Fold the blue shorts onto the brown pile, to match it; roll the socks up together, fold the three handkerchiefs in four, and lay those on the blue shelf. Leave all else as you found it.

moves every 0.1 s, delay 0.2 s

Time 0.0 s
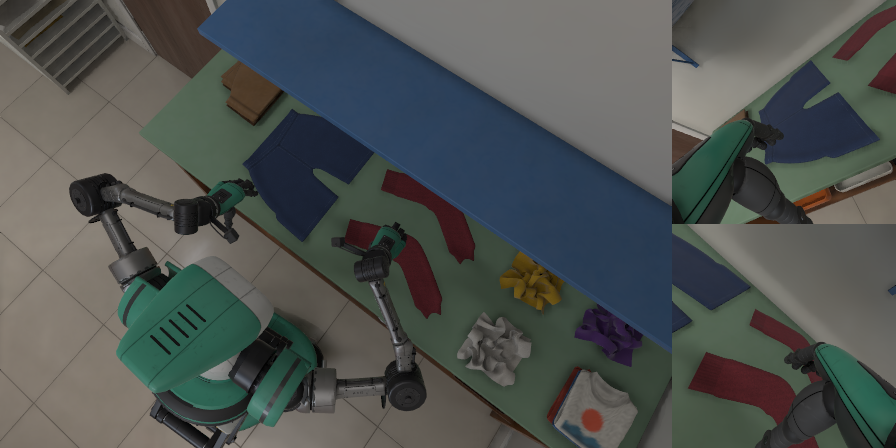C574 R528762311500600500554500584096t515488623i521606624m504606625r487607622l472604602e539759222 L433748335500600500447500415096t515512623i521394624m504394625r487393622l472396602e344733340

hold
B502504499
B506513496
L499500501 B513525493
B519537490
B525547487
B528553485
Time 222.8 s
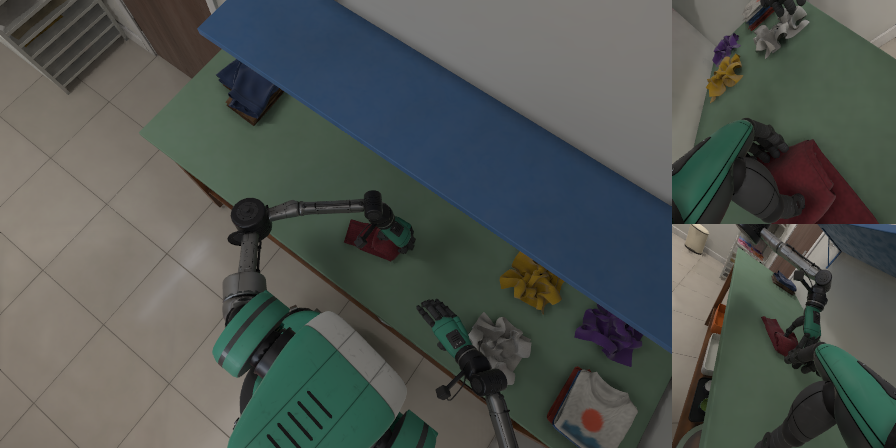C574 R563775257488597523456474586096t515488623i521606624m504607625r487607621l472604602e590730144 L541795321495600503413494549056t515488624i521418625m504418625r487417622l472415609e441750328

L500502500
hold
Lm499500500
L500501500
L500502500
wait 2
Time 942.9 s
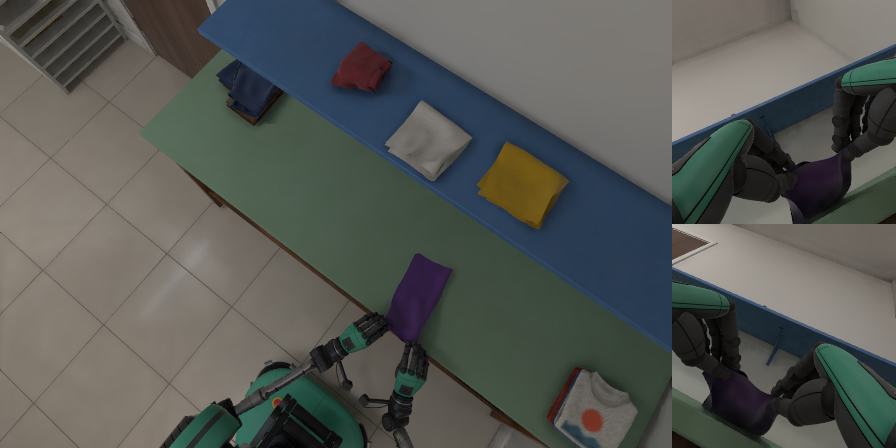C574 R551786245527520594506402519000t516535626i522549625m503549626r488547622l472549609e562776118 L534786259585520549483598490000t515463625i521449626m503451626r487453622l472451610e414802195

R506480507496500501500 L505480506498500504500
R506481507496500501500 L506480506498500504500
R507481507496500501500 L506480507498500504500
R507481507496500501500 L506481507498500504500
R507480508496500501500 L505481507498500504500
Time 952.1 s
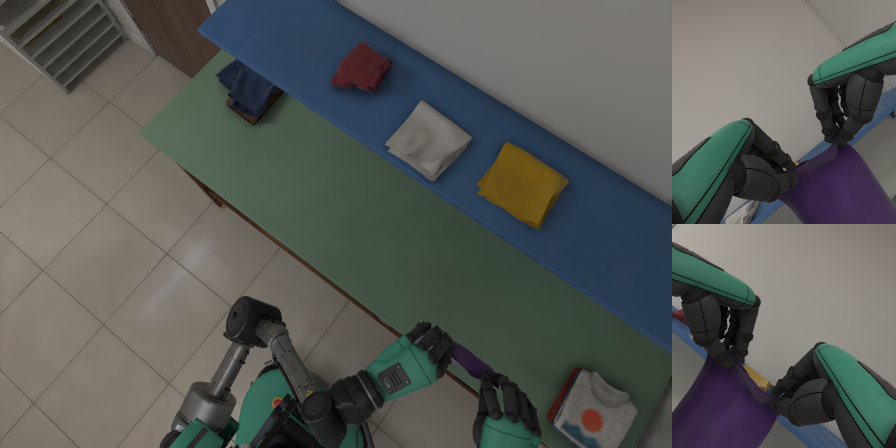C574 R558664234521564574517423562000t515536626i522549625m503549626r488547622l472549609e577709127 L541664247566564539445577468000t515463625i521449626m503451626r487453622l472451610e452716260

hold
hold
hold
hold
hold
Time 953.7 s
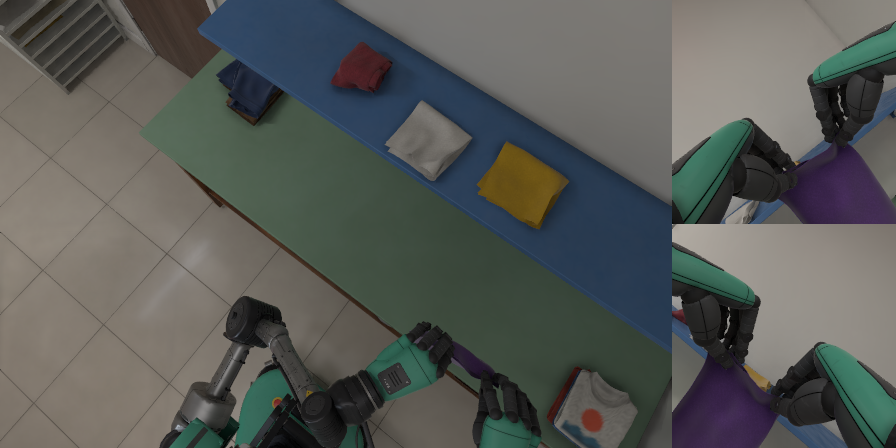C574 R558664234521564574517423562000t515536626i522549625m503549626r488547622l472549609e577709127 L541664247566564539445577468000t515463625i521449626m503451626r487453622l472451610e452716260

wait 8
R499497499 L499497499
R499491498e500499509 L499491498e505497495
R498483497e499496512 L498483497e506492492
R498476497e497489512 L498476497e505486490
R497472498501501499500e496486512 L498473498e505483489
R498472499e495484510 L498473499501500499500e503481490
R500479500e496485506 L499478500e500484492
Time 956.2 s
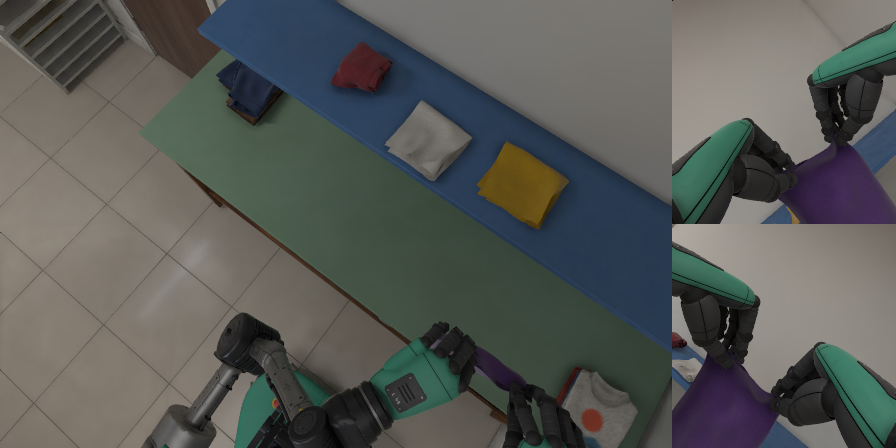C574 R558634233522564574517423561000t515536626i522549625m503549626r488547622l472549609e571688137 L541634246567564538445577468000t515463625i521449626m503451626r487453622l472451610e455692248

R501495502500500501500e497499505 Le503497495
Re499503503 L501500501500499501500
R501502501
L500498500500500500500
hold
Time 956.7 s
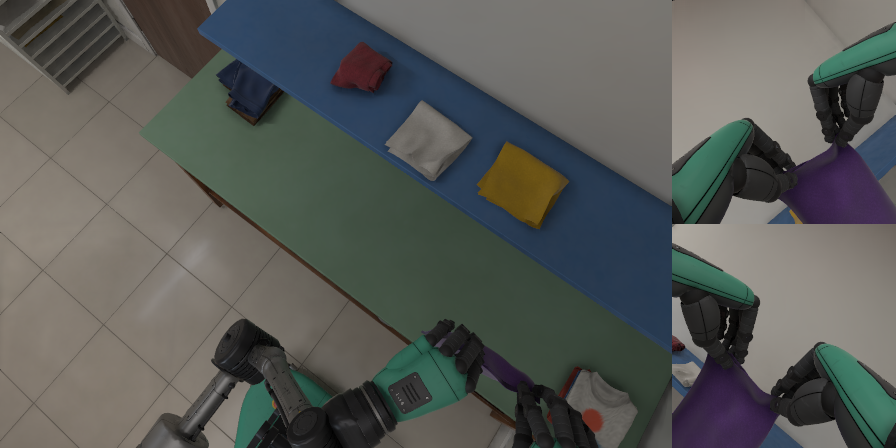C574 R558631234521564574518423562000t515536626i522549625m503549626r488547622l472549609e570687139 L541631247566564538445577468000t515463625i521449626m503451626r487453622l472451610e456691246

hold
B501499500
B504497500
B510495500
B516492500
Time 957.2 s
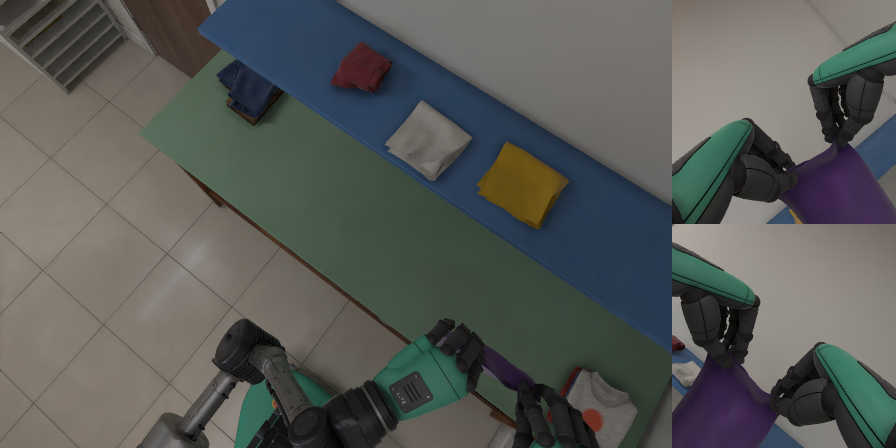C574 R558631234522564574518423562000t515536626i522549625m503549626r488547622l472549609e570687139 L541631247567564538445577468000t515463625i521449626m503451626r487453622l472451610e456691246

B521489499
B526486499
B530483499
B534481500
B537480500
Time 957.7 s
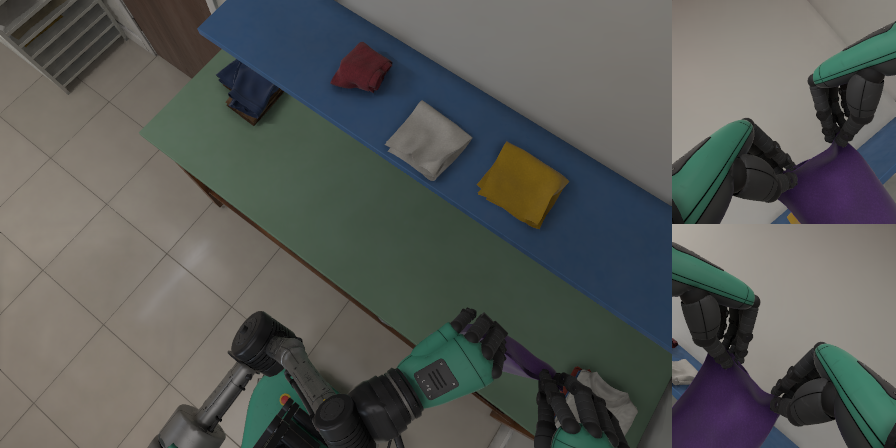C574 R567631238522564574518423562000t515536626i522549625m503549626r488547622l472549609e579687143 L550631251567564538445577468000t515463625i521449626m503451626r487453622l472451610e465691250

B539479499
B540478499
B541478499
B541478499
B540478499
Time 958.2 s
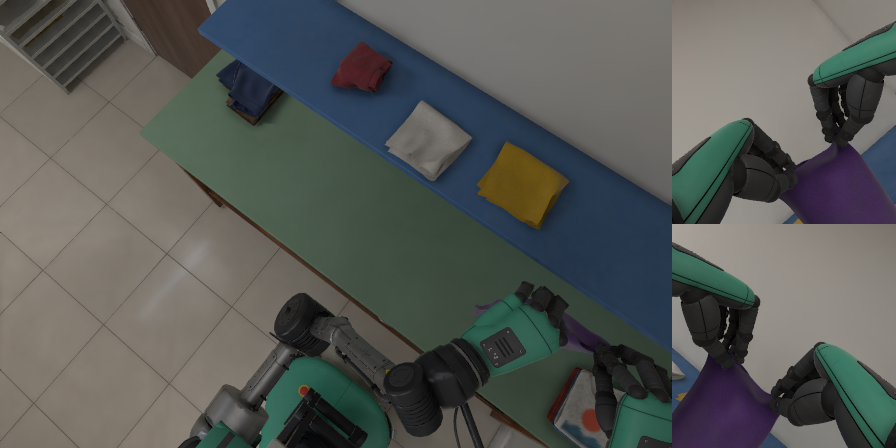C574 R587631246522564573518423562000t515536626i522549625m503549626r488547622l472549609e599687152 L570631259567564538444577468000t515463625i521449626m503451626r487453622l472451610e485691258

B538479499
B535481499
B531483499
B527486500
B523488500
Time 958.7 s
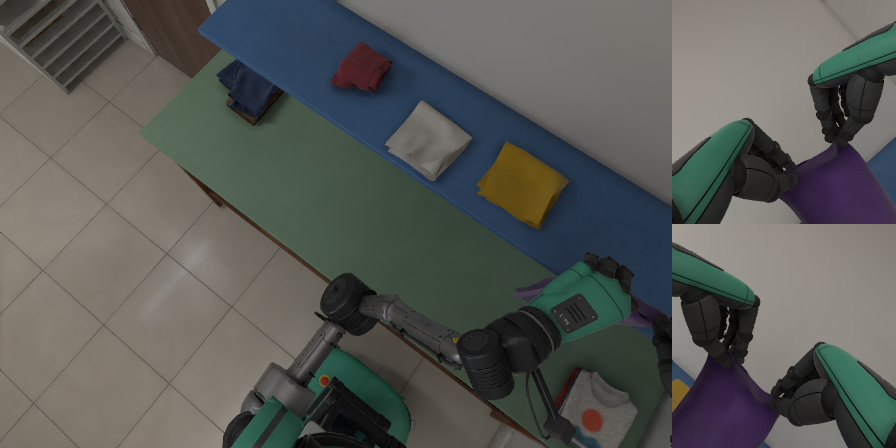C574 R611631256522564573518423562000t515536626i522549625m503549626r488547622l472549609e623687162 L594631269567564538444577468000t515463625i521449626m503451626r487453622l472451610e509690269

B518491500
B512493500
hold
hold
hold
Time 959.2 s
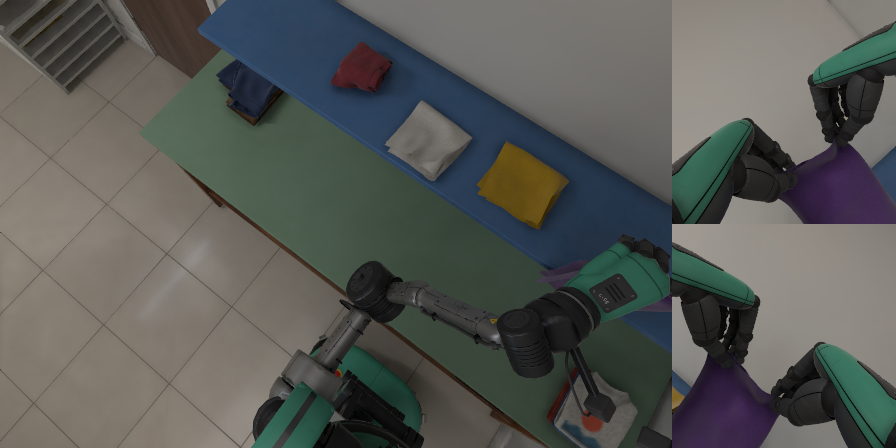C574 R620631260522564573518423562000t515536626i522549625m503549626r488547622l472549609e631687165 L603631274567564538444577468000t515463625i521449626m503451626r487453622l472451610e517690273

hold
hold
hold
hold
hold
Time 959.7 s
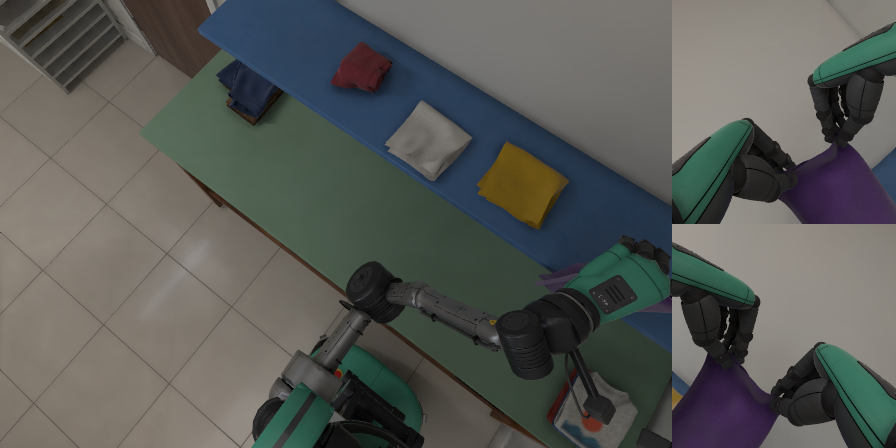C574 R620630260522564573518423561000t515536626i522549625m503549626r488547622l472549609e631687165 L603631273567564538444577468000t515463625i521449626m503451626r487453622l472451610e518690273

hold
hold
hold
hold
hold
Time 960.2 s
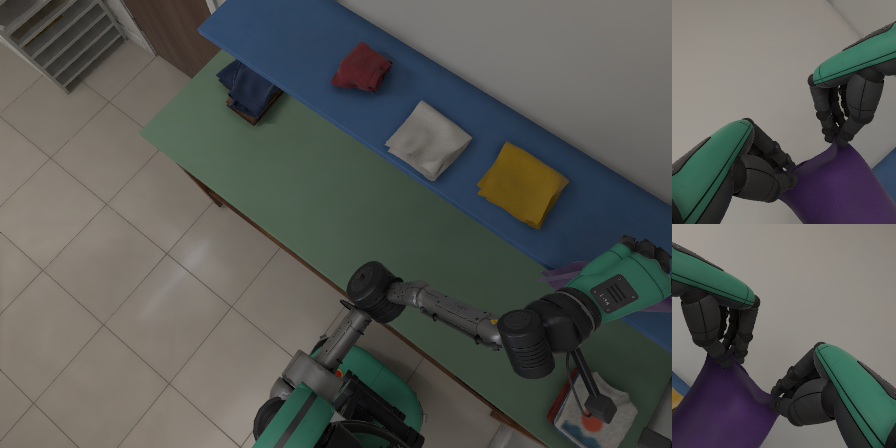C574 R620630260522564573518423561000t515536626i522549625m503549626r488547622l472549609e631687165 L603631273567564538444577468000t515463625i521449626m503451626r487453622l472451610e518690273

hold
hold
hold
hold
hold
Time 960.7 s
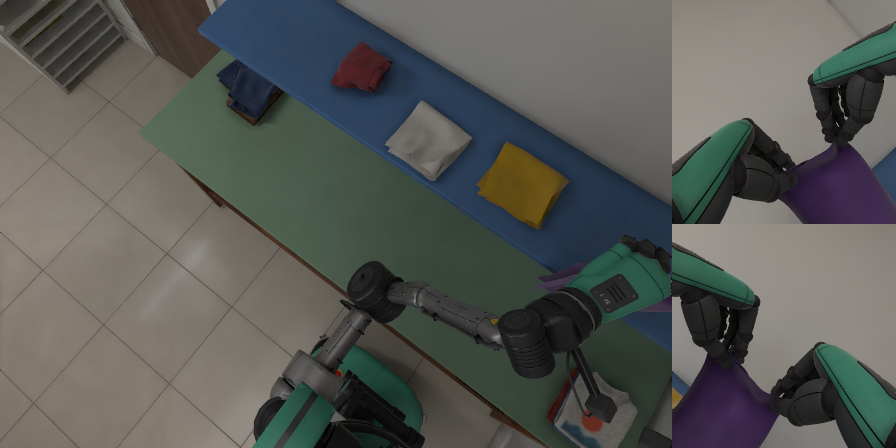C574 R620631260522564573518423562000t515536626i522549625m503549626r488547622l472549609e631687165 L603631273567564538444577468000t515463625i521449626m503451626r487453622l472451610e518690273

hold
hold
hold
hold
hold
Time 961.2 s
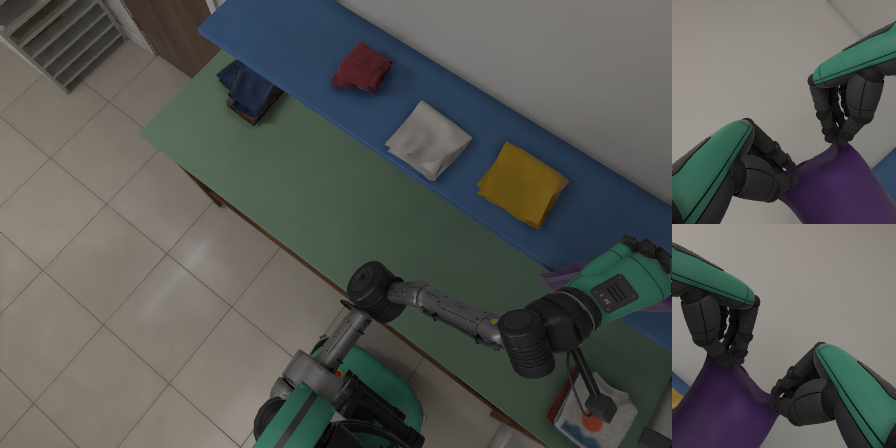C574 R620631260522564573518423562000t515536626i522549625m503549626r488547622l472549609e631687165 L603631273567564538444577468000t515463625i521449626m503451626r487453622l472451610e518690273

hold
hold
hold
hold
hold
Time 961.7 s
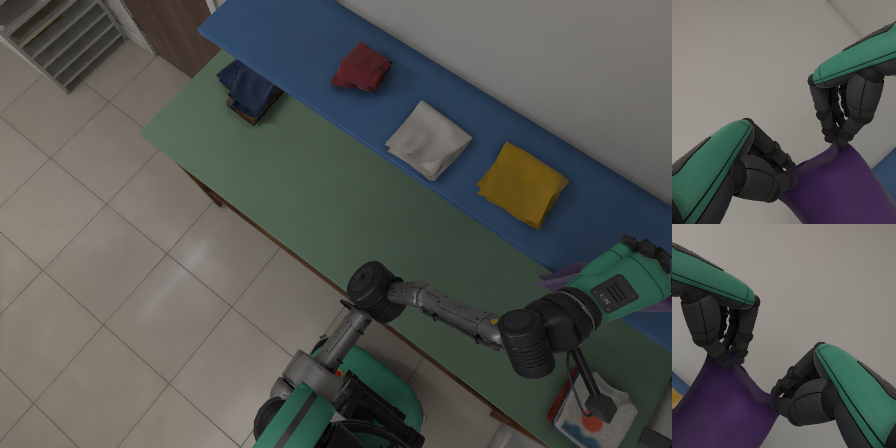C574 R620631260522564573518423562000t515536626i522549625m503549626r488547622l472549609e631687165 L603631273567564538444577468000t515463625i521449626m503451626r487453622l472451610e518690273

hold
R502500503 L502500503
R504501507 L504501507e494497504
R507503511 L507503511e490494507
R509503514 L509503514e488492508
R510504516 L510504516e489492507
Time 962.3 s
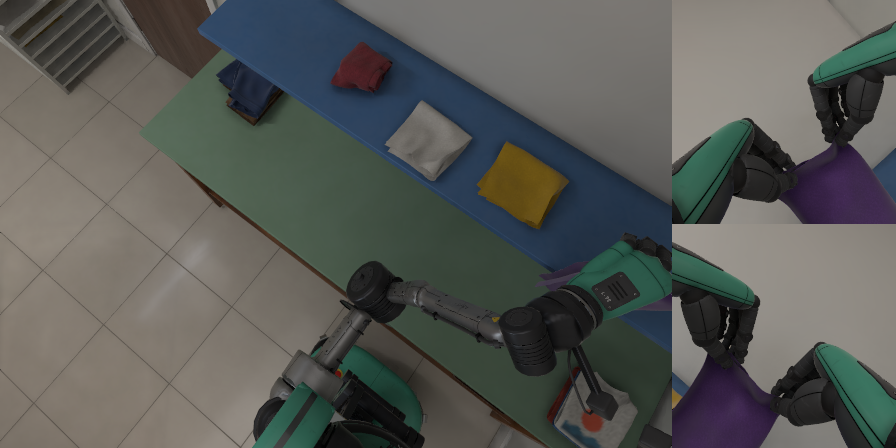C574 R621631261522564573518423562000t515536626i522549625m503549626r488547622l472549609e631687166 L604631274567564538444577468000t515463625i521449626m503451626r487453622l472451610e517690273

R510503516500499500500 L510503516e488490507
R510504515 L510504515500500500500e489491506
R511505514 L510504514e490491505
R511504514 L510504514e491491504
R511505514 L510504514e495495502
